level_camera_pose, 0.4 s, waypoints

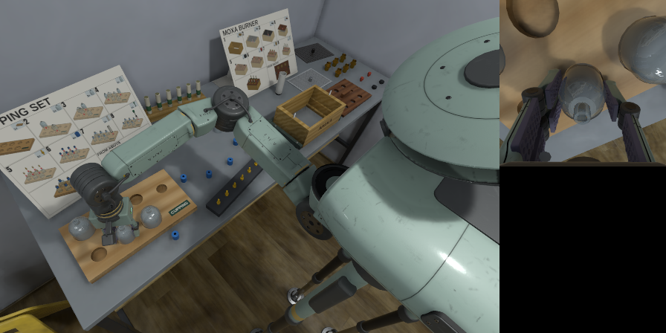R -266 740 311, 0 100 0, 98 0 20, 46. Base. Camera 1610, 9 79 61, 99 -11 0
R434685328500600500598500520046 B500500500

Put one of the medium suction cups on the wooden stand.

R434685328500600500598500520056
